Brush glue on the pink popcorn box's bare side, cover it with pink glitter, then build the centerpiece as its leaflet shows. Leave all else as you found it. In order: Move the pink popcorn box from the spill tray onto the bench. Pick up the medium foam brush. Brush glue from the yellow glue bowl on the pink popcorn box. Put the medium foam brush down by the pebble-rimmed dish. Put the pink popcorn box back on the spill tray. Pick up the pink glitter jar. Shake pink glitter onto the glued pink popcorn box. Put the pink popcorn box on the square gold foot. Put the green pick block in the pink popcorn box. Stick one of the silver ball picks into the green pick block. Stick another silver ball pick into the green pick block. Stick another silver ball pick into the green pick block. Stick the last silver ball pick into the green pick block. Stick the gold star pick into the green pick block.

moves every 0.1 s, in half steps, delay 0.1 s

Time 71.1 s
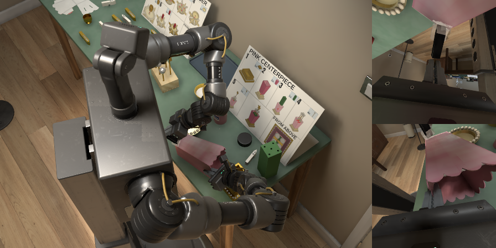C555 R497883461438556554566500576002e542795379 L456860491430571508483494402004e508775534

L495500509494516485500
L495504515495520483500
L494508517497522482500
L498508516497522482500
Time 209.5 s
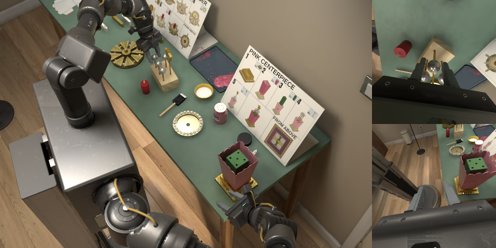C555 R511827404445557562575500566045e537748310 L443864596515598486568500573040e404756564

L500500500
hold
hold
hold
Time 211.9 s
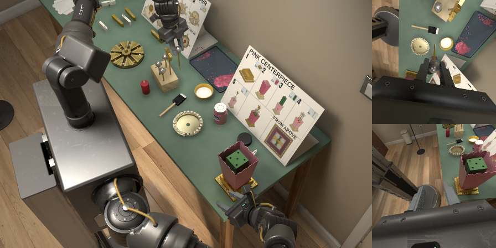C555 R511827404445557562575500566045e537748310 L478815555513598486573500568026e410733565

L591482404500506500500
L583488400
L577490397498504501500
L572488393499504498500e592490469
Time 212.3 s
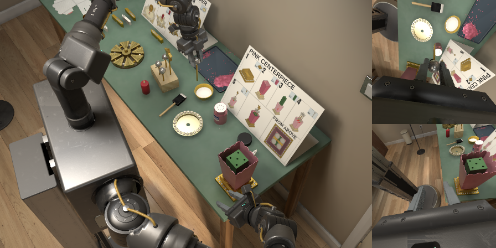C555 R511827404445557562575500566045e537748310 L496812534512598486575500566026e430731561

L564488389499504498500e590486463
L558488384499504498500
L551490382500504500500
L546490378500504500500
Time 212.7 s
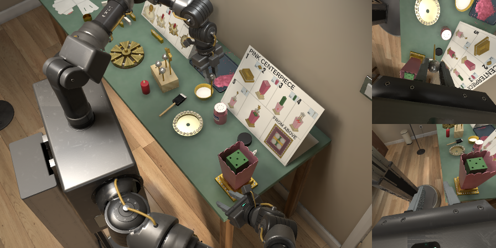C555 R511827404445557562575500566045e537748310 L508810511512598485577500564026e449729552

L539490376500504500500
L531490374499504498500e581490434
L524490372499506498500
L518492371
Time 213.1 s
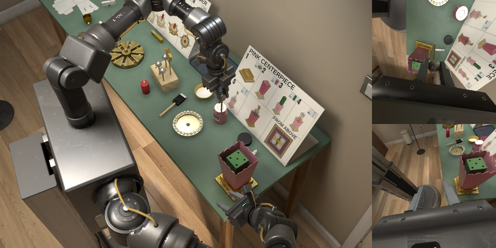C555 R512827404445556562575500566045e537748310 L515808485512598485579499561026e466727539

L515496371498504501500
L518498374500506500500
L527504380500506500500e567498402
L535508386
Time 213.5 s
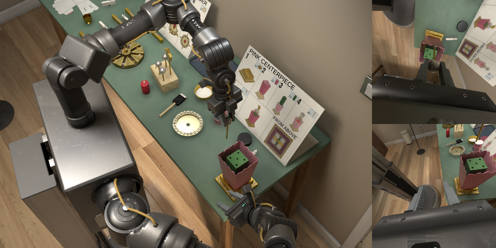C555 R512827404445557562575500566045e537748310 L519808460511598485581500559026e481727521

L533508408499504498500
L525508434
L515504466
hold
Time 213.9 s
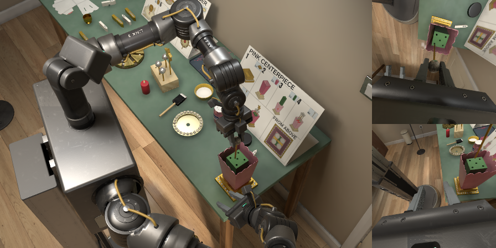C555 R512827404445556562575500566045e537748310 L525810445511598484582500557026e488729507

hold
hold
hold
L504522495
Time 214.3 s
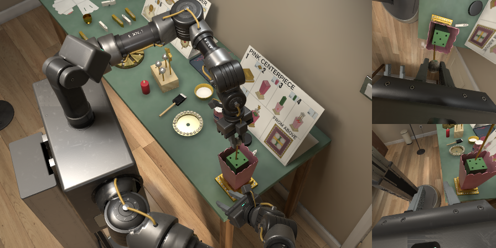C555 R511827404445557562575500566045e537748310 L525810445512598484582500557026e488729507

L505544494
L505552496
L503546500
L498552501500500500500
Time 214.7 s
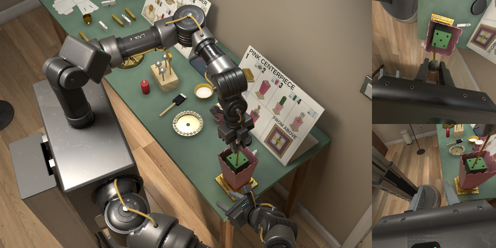C555 R512827404445556562575500566045e537748310 L526817444512598484582500557026e489734506

L498562501
L498562501e502538493
L500552500e502530493
L500530500
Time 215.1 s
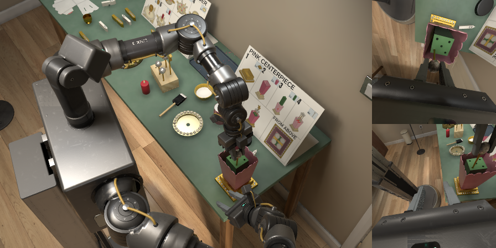C555 R512826404445556562575499566045e537747310 L526830444511598484582500557026e489743505

hold
L500498500
hold
hold
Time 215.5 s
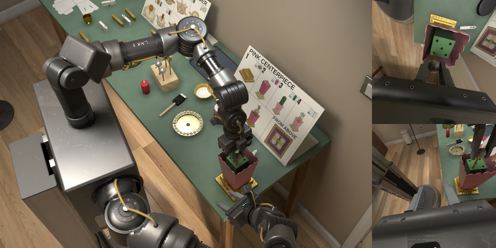C555 R511827404445557562575500566045e537748310 L526832444511598484582500557026e489744505

hold
hold
L500500500500500500514
hold
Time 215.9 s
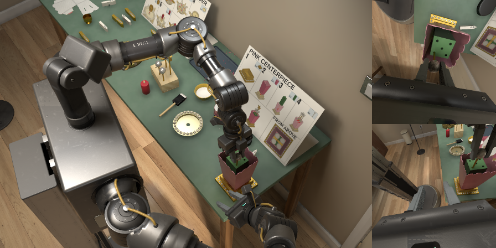C555 R512827404445556562575500566045e537748310 L526832444511598484582500557026e489744505

hold
hold
hold
hold
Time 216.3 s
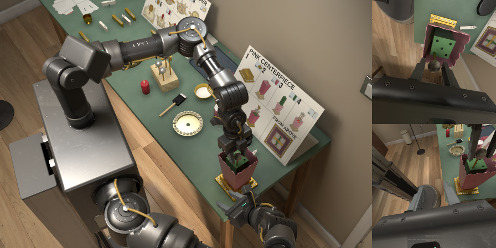C555 R511827404445556562575500566045e537748310 L526832444511598484582500557040e489744505

L498468501
L496438505
L488422527
L474432555498502501500
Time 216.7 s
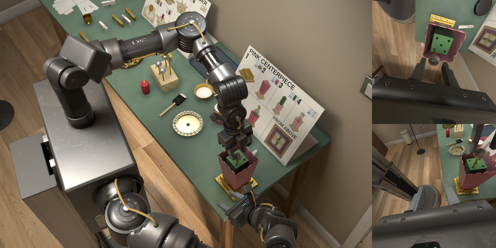C555 R512827404445556562575500566045e537748310 L525822446512598484582499557040e488738508

L463456588497502500500
L459486608497504500500e441486602
L467502620496504498500e431496605
L477506622e428498594
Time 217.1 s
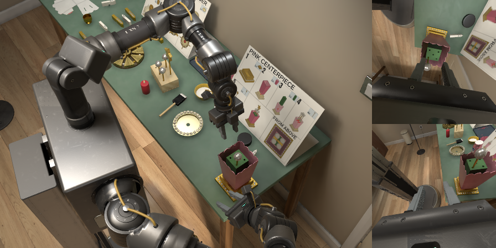C555 R511826404445556562575500566045e537748310 L518817463512598482583500555040e481734522

L481508622497502500500
L483506620497502500500
L480506623497502500500
L474508622497502500500
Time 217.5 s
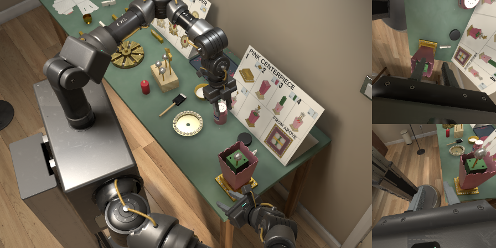C555 R512827404445556562575500566045e537748310 L514818491513597480584500554040e461735544

L469510621497502500500e418500561
L462510619498504497500e415500554
L455508614e414500549
L449508608499502498500e415502544
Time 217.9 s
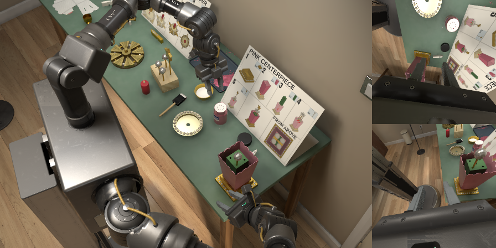C555 R512827404445557562575500566045e537748310 L506820516514596477585500552040e444735556

L443508608497502500500e416500538
L436510608497502500500e416504531
L431512604497502500500e416506528
L426514598499502498500e417504523
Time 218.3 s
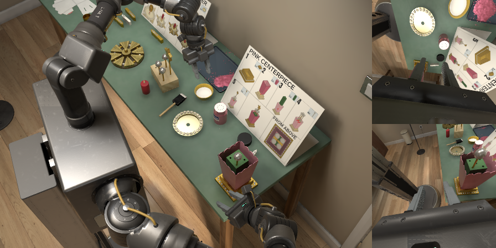C555 R512827404445556562575500566045e537748310 L494822537514596475586501551040e426736562

L421512595499502498500e416502521
L417512593499502498500e419502516
L416514591497502500500
L420516593496504498500
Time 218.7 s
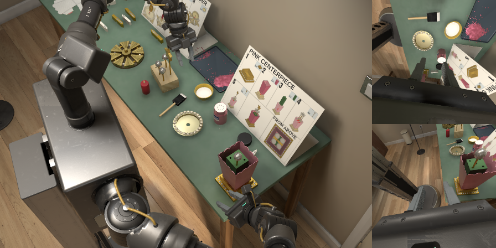C555 R512826404445557562575500566045e537748310 L479825554515595474587500549040e414736565

L428518597
L437518602499502498500
L443516608497502500500
L450516610
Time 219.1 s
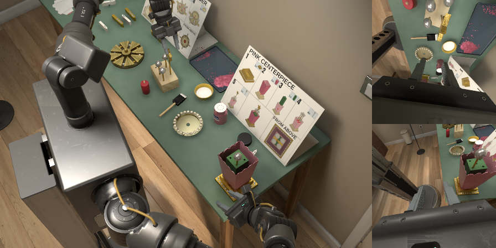C555 R511826404445557562575500566045e537748310 L463829578516594470588500547040e405739566

L452518606499502498500
L453518600499502498500e570518493
L461514584e576522488
L476508561500502500500
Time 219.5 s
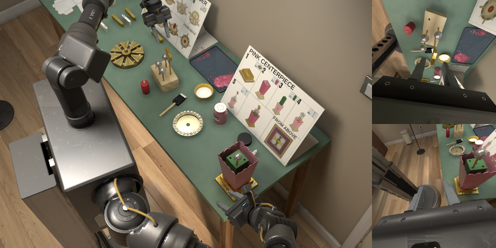C555 R511827404445557562575500566045e537748310 L454832598516593468589500546040e418742564

L490504533
hold
L498500501
hold
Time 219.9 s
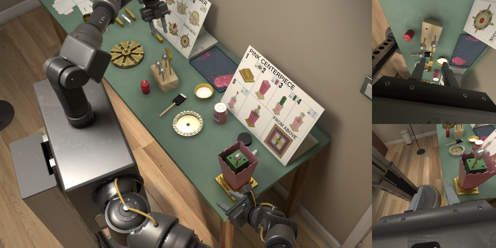C555 R512827404445556562575500566045e537748310 L453832602516593468589500546040e424745563

hold
L504532495500498500500
L508566487502496499500
L507598480502494499500
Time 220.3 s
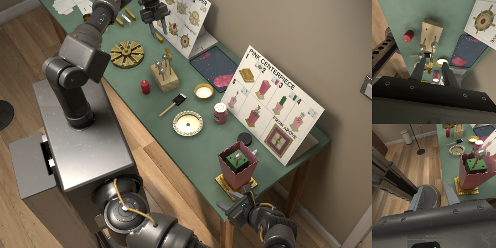C555 R511827404445556562575500566045e537748310 L453839601516594469588500547040e423749563

L507606480502492499500
L504598482500492500500
L505578486
L506560491
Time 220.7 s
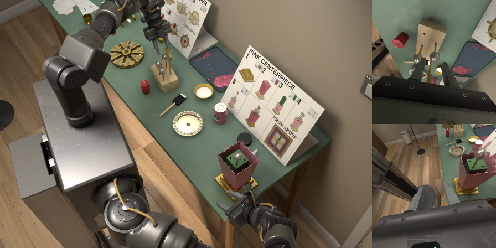C555 R511826404445557562575500566045e537748310 L454858597518593469586500551040e424763560

L507546492
L502526496
L502510499
hold
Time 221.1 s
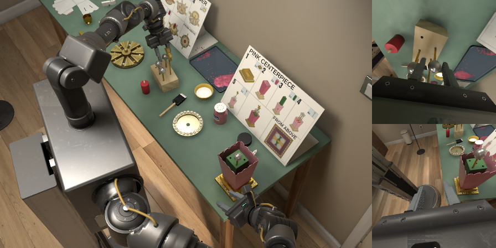C555 R512827404445556562575500566045e537748310 L455864596518593469586500551040e426768558

hold
hold
hold
hold
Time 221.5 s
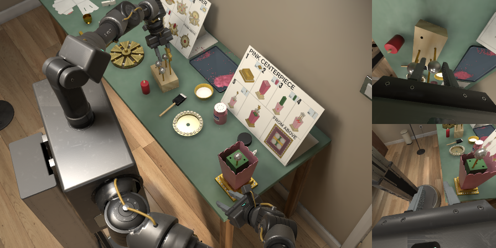C555 R512827404445557562575500566045e537748310 L455864596518594470586500551040e426768557

hold
hold
L500498500500500500482
hold
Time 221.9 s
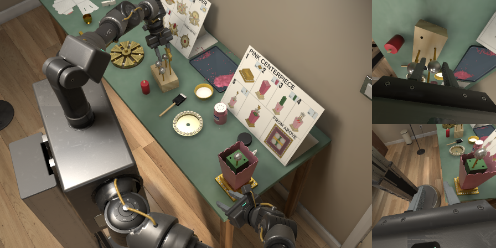C555 R511827404445557562575500566045e537748310 L455864596518594470586500551040e426768558

L500500500
hold
hold
hold
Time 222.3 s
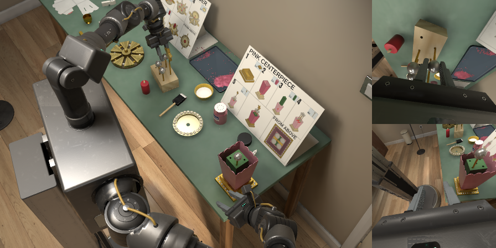C555 R511827404445556562575500566045e537748310 L455864596518594470586500551026e426768557

hold
hold
L500474500
L500446500501500502500
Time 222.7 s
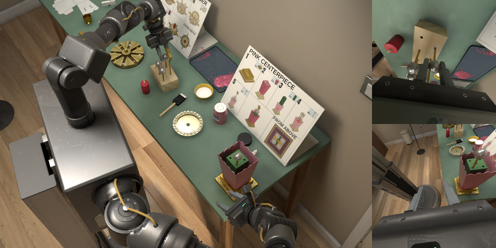C555 R512827404445557562575500566045e537748310 L455863596518594470586500551025e426767558

L498424501
L493418500
L481406502
L470396500
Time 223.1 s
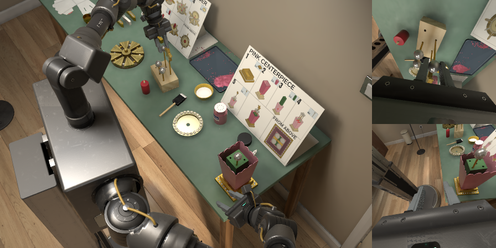C555 R511827404445556562575500566045e537748310 L453846597518594471586500551025e417752564

L461390484
L461394462498502501500
L486412431500510500500
L520434407500516500500
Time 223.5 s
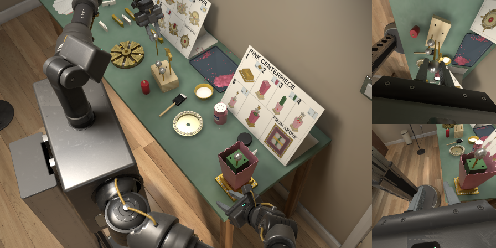C555 R511826404445557562575500566045e537748310 L447826590517594471587499549025e397739566

L553458398501520502500e483480498
L575472401501522502500e521480502
L587480407501524502500
L591482411501524502500
